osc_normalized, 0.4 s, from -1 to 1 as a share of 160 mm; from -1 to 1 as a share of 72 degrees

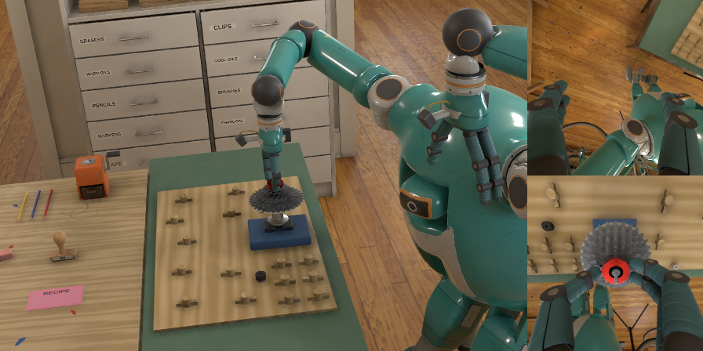R 341 -328 172, 0 -1 -100, -31 -95 1, 40, tips 0 -29 145, 12 28 147, -12 27 147. L 302 320 470, 0 0 -100, 0 -100 0, 126, tips 0 75 145, 12 -74 147, -12 -74 147. Base. Camera 1024 1226 1092, -34 -81 -47, -90 42 -7

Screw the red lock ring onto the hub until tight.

[-0.015, 0.002, 0.003, 0.000, -0.001, 0.601, 0.34, 0.000, -0.006, 0.000, 0.000, 0.006, 0.000, 0.000, 0.007, 0.001, 0.000, 0.000, 0.000, 0.000, 0.000, 0.000, -1.00, 0.000, 0.000, 0.000, 0.000, 0.000, 0.000, 0.000, 0.000, 0.000, 0.000, 0.000, 0.000]
